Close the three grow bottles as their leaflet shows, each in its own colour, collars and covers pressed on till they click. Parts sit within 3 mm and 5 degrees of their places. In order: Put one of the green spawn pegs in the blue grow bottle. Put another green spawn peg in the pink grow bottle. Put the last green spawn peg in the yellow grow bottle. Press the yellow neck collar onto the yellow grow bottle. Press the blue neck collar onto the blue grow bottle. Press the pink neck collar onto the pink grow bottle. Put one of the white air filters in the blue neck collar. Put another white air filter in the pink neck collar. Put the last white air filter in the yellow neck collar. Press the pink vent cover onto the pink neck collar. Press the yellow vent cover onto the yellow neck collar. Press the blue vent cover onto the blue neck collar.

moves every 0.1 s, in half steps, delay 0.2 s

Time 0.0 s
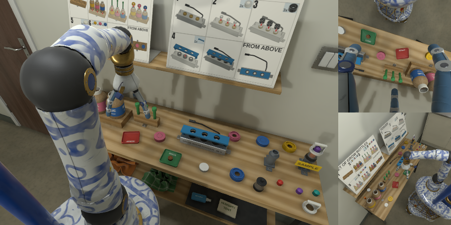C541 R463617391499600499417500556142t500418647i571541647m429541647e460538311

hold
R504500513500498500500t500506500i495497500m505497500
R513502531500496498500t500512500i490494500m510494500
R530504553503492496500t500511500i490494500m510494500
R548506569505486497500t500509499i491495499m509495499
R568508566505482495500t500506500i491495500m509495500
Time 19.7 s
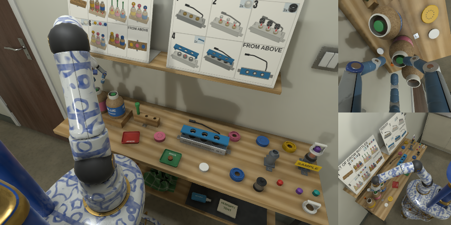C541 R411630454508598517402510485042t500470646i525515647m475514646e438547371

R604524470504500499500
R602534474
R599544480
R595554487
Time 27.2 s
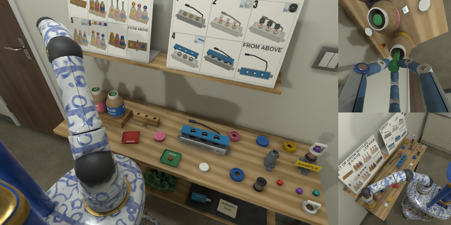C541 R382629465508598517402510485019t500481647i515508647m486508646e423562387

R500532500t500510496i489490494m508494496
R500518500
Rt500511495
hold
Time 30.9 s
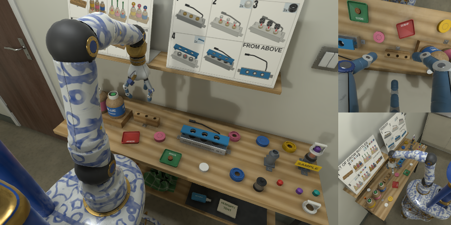C541 R469626424500600500427500569082t500451647i542524647m458524647e450539348

B500483500
R502500498 B500473500
B500465500
B500457500
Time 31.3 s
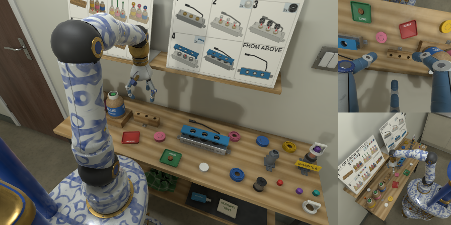C541 R473626423500600500427500568082t500451647i542524647m458524647e454539347

B501451500
B501445501
B500443501
B500440500
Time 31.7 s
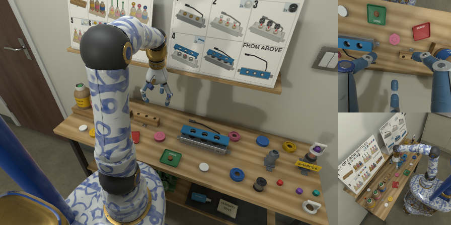C541 R491626416500600500427500568082t500451647i542524647m458524647e470539341

B500440500
B500442500
B500445500
B500450500
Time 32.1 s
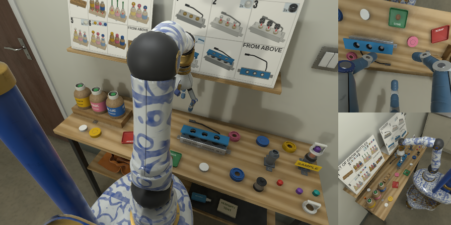C541 R514626407500600500427500568082t500451647i542524647m458524647e493539332

B500456500
B500463500
B500472500
B500480500
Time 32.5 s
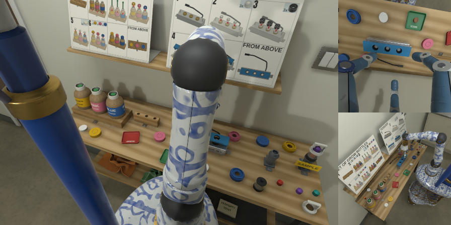C541 R533626400500600500427500568082t500451647i542524647m458524647e512539325

B500489500
hold
hold
hold
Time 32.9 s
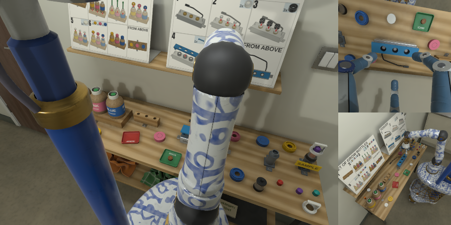C541 R540626397500600500427500568082t500451647i542524647m458524647e521539321

hold
R519508493502506500500
R543518485504512501500
R571528475508518503500
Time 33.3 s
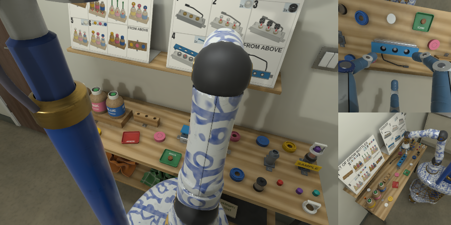C541 R540626397500600500427500569082t500451647i542524647m458524647e521539321

R588534472508522503500
R598538471508524501500
R602540474508524501500
R603540476508526503500
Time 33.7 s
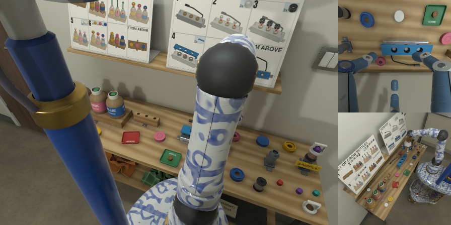C541 R555632393498600505437495578082t500451647i542524647m458524647e523539321

R605538479508526503500
R606538483506526501500
R606538485506526501500
R605538489506526501500
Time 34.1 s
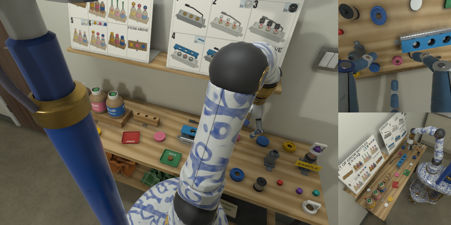C541 R576640388497599511453489588082t500451647i542524647m458524647e529541325

R605540493504526503500
R604542499500526502500
R604542511498526500500
R600544522494526499500
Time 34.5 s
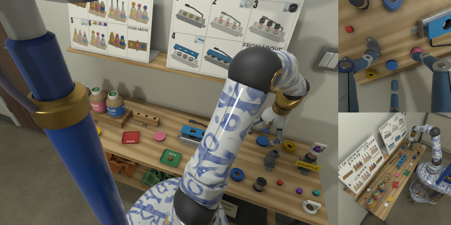C541 R598649386497599514471486595082t500451647i542524647m458524647e541546334

R598548530492528499500
R593552537490528498500
R591552539490526498500
R589552537490524498500
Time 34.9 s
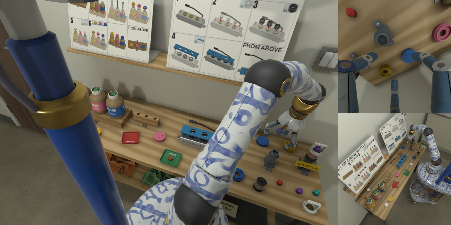C541 R620658391498600509490491599082t500451647i542524647m458524647e555559346

R586552534490522498500
R569542525492518497500
R550528518496512497500
R527514508
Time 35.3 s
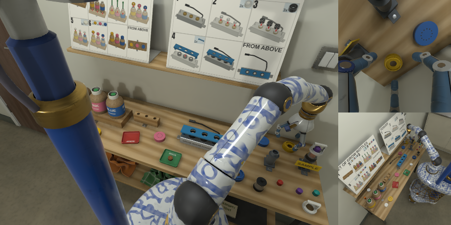C541 R638669397499600501506499600082t500451647i542524647m458524647e569580356

hold
R500500502
hold
R500502502t500503500i498499500m502499500
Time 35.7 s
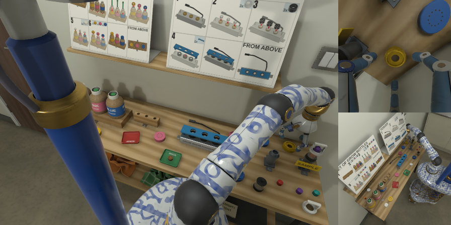C541 R643672399500600500510500600082t500451647i542524647m458524647e575591358

R500512502t500505500i496497500m504497500
R498526502
R498534502t500503500i495497500m505497500
R498536502i498499500m502499500
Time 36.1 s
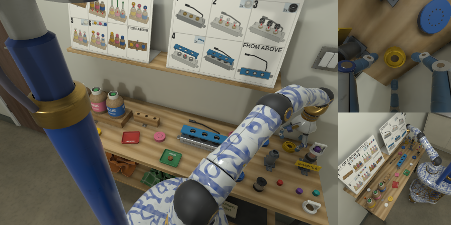C541 R643674399500600500510500600076t500455647i540523647m460523647e575591358

R498532502
R498526500
R500514500
hold
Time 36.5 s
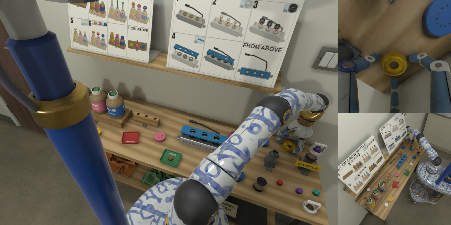C541 R642681399500600500510500600071t500456647i537521647m463521647e575594359

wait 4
R500500498
hold
hold
hold
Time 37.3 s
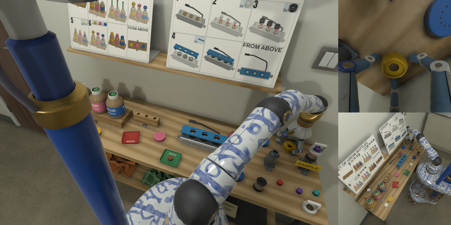C541 R642682399500600500510500600071t500456647i537521647m463521647e576594359

Rt500505500i495498500m505498500
hold
Rt500505500i496498500m505498500
Rt500505500i496497500m505497500
Rt500505500i496497500m504497500
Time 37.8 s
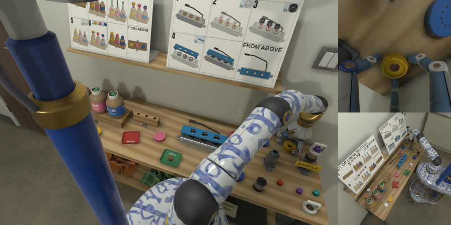C541 R642682399500600500510500600063t500461647i534520647m466520647e576594359

Rt500505500i495497500m504497500
Rt500501500i499500500m505497500
Rt500506498i492495497m508495497
Rt500519493i477486490m522487490
Rt500530487i465479480m534480480
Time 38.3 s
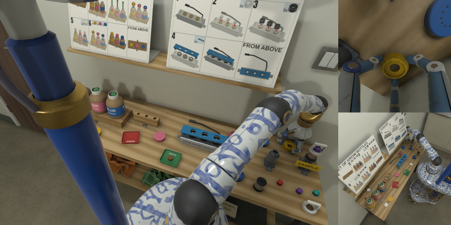C541 R642682399500600500510500600055t500464647i531518647m470517647e576594359

R500488500t500532485i462478477m536479477
R500468500t500531486m536479478
R487446496500498500500
R466430486504494501500
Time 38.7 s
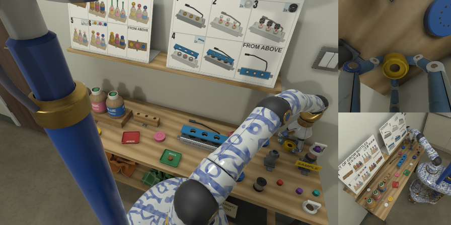C541 R642680399500600500510500600050t500467646i529518646m472516646e576594359

R443426479506486499500e444398483
R424432471508480499500
R414442468508478501500
R411448463510476502500
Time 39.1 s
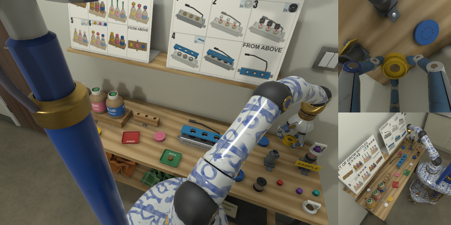C541 R634667396501600504503496600050t500467646i529518646m472516646e569579356

R406452464510474502500
R406454466508474501500
R405454472506474501500i464476478m535480479
R402456482504474501500
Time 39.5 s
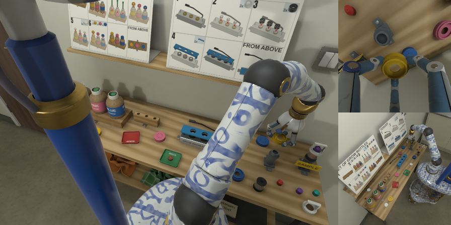C541 R615656389500599512486488598050t500467646i529518646m472516646e555559346

R400458492500474500500
R399460500496472499500
R399462508494472499500
R399462512494474499500
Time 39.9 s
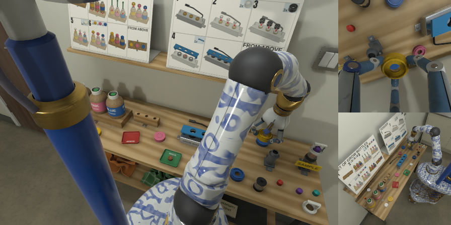C541 R595647386499599514468486594050t500467646i530517646m473517646e541546334

R398460514494476499500
R398460516492474499500
R401460520492474499500
R401460522492474499500
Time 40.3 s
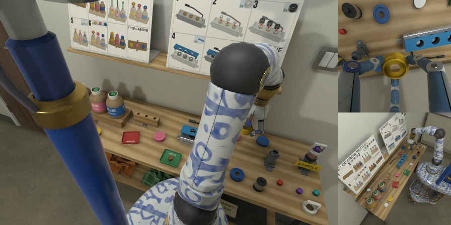C541 R574639388499599510450490586050t500467646i530517646m473517646e530541325

R403460525492476499500
R406460527490476498500
R419464527490478498500
R440474521494484499500
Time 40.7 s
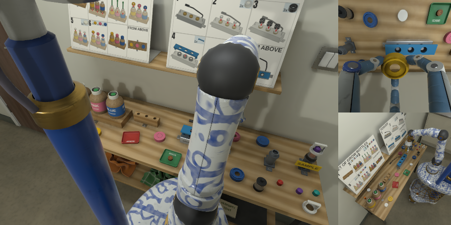C541 R553630393500600505435496576050t500467646i530517646m473517646e523539320

R462484512496490501500
R485494506
hold
R500500500
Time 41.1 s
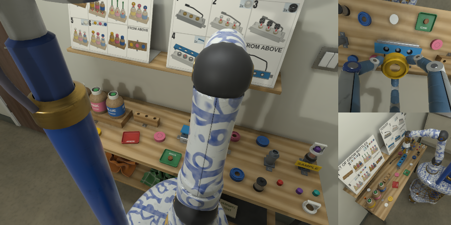C541 R542626396500600500428500569050t500467646i530517646m473517646e521539320

hold
B500501500
B500506500
B500513500
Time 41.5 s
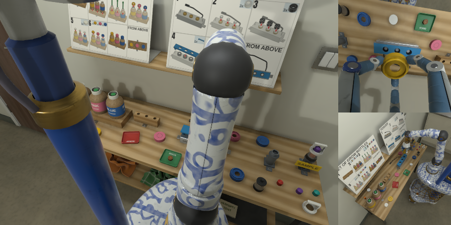C541 R542626396500600500428500569050t500467646i530517646m473517646e521539321

B500521500
B500528500
B500534500
B500540500
